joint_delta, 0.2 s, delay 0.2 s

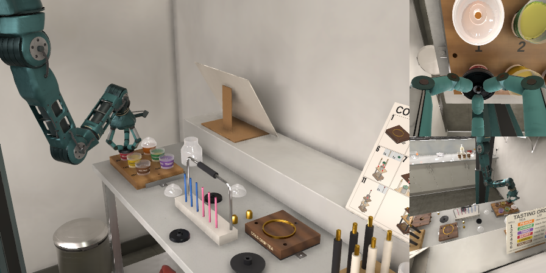R joints -53 11 109 19 -84 155, 298 344 68, 1 1 -100, -14 -99 -1, 20, tips 0 -18 135, 16 9 135, -16 9 135. Torso joints 687. Base. Camera 368 -1299 736, 13 92 -36, 99 -15 -3

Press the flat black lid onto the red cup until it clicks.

R499498490498503499489t500504498i494497497m506497497 T499 B500500500
